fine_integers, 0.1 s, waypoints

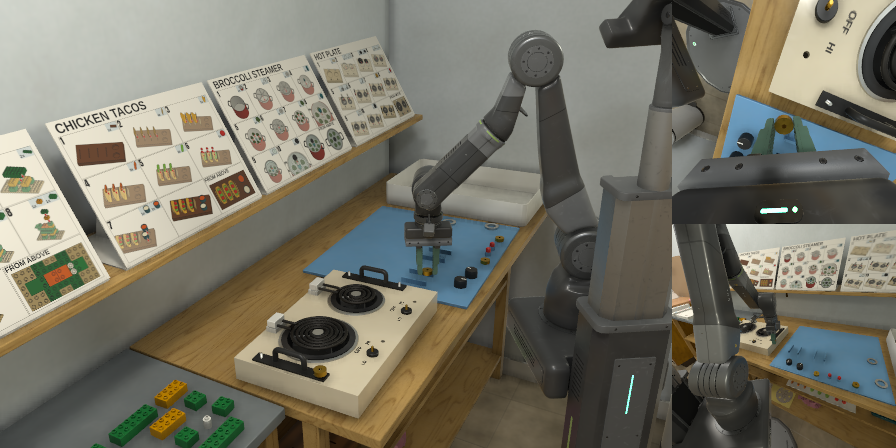R 202 325 101, 0 -1 -100, 7 100 -1, 26. Base. Camera -1192 588 830, 92 -3 -39, -4 -100 -3
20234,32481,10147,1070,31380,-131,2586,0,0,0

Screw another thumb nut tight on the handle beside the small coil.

19372,36956,11832,-2404,31273,-81,47,79,-46,0
